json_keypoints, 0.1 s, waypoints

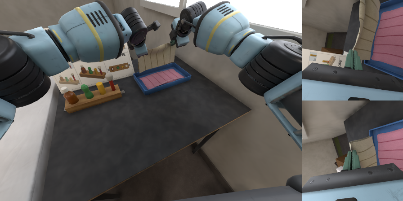R 861 -191 181, 74 8 -67, -64 -24 -73, 2. L 791 -12 178, 76 -11 -64, -64 -24 -73, 2. Base. Camera 239 -8 398, 67 -7 -74, -10 -100 0
{"right": {"points": [772.5, -200.1, 262.2, 867.8, -188.2, 189.5, 853.6, -193.5, 173.4]}, "left": {"points": [699.2, 0.7, 254.7, 783.7, -14.6, 170.2, 797.8, -9.2, 186.2]}, "base": [0.0, 0.0, 0.000]}

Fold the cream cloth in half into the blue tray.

{"right": {"points": [772.7, -201.0, 263.1, 867.6, -189.1, 189.9, 853.5, -194.4, 174.0]}, "left": {"points": [699.1, 0.7, 254.7, 784.3, -14.3, 170.9, 797.2, -9.5, 185.6]}}
